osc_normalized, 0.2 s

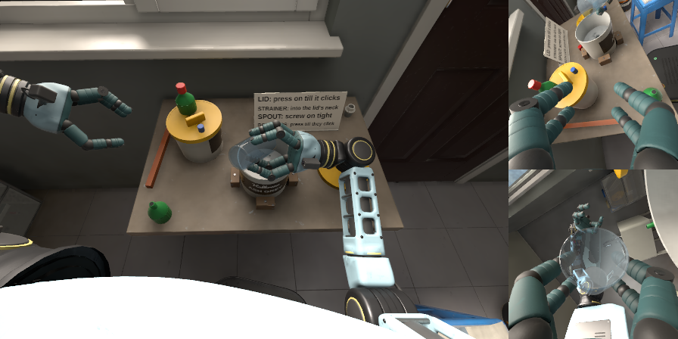R 390 75 207, -26 95 17, -44 4 -90, 41, tips 19 -28 130, 19 29 131, -19 30 131, -19 -28 131. L 368 354 233, 32 -68 -66, -91 -4 -40, 50, tips 19 33 131, 19 -33 131, -19 -33 131, -19 33 131. Base. Camera 119 17 579, 51 11 -85, 21 -98 0

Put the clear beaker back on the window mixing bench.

[-0.038, 0.018, -0.035, -0.090, -0.202, 0.003, 0.53, 0.000, 0.000, 0.000, 0.000, 0.000, 0.000, 0.000, 0.000, 0.000, 0.000, 0.000, 0.000, 0.000, 0.000, 0.000, 0.000, 0.000, 0.000, 0.11, 0.000, 0.000, 0.000, 0.000, 0.000, 0.000, 0.000, 0.000, 0.000, 0.000, 0.000, 0.000, 0.000, 0.000, 0.000]
